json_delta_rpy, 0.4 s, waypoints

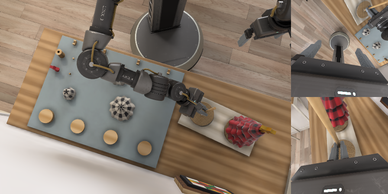R 623 -56 120, 48 61 -63, 78 -62 0, 8. L 447 100 409, 0 0 -100, 0 -100 0, 110. Base. Camera 667 -325 1182, -15 4 -99, 23 97 0

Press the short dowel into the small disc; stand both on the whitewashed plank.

{"right": {"position": {"x": 5.8, "y": 6.8, "z": -19.3}, "rotation": {"roll": 0.0, "pitch": -0.2, "yaw": -0.2}, "grip": 0.00}, "left": {"position": {"x": -0.2, "y": -0.3, "z": 0.0}}, "base": {"forward": 0.1, "left": 0.0, "turn_left": 0.0}}
